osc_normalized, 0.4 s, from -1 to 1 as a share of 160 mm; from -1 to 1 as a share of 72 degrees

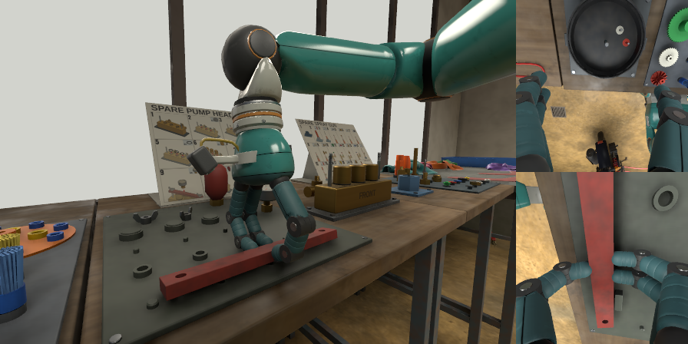R 359 -203 4, -16 0 -99, 99 1 -16, 20, tips 0 -20 129, 12 18 130, -12 18 129. L 400 484 192, 0 0 -100, 0 -100 0, 126, tips 0 75 145, 12 -74 147, -12 -74 147. Base. Head -34 6. Camera 163 -52 130, 82 -56 -10, -57 -82 0

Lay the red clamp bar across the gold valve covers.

[-0.001, -0.009, 0.151, 0.000, 0.000, 0.000, 0.91, 0.000, 0.000, 0.000, 0.000, 0.000, 0.000, 0.000, 0.000, 0.000, 0.000, 0.000, 0.000, 0.000, 0.000, 0.000, -1.00, 0.000, 0.000, 0.000, 0.000, 0.000, 0.000, 0.000, 0.000, 0.000, 0.000, 0.000, 0.000, 0.000, 0.000]
